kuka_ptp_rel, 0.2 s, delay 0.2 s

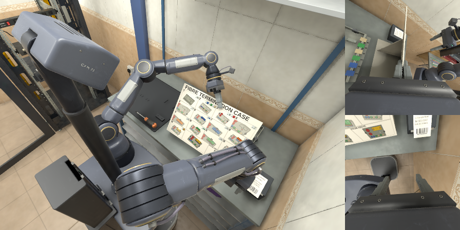R joints 34 -21 8 120 -16 72 -21, 241 -360 248, 1 0 -100, -1 -100 0, 74. L joints -9 61 51 46 -11 85 -31, 508 -142 314, -34 -67 -66, -86 -6 50, 3. Torso joints 575. Base. Camera -79 -349 902, 49 43 -76, 68 -73 2

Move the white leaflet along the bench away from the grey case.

L: PTP_REL {A1 1.26, A2 1.01, A3 -0.55, A4 2.50, A5 -0.25, A6 -2.60, A7 -1.24}
L: GRIP(0.2)
